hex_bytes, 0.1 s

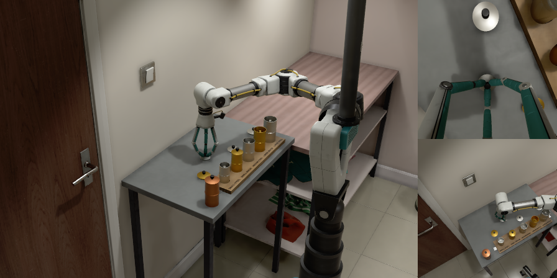R -9 1198 1909, 0 100 0, -5 0 -100, 8, tips 0 -10 198, 9 5 198, -10 6 198. Base. Camera 1223, 0 51 86, 100 0 0

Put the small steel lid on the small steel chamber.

81783A7D2800800800DC9800800800800800800800800800800800800
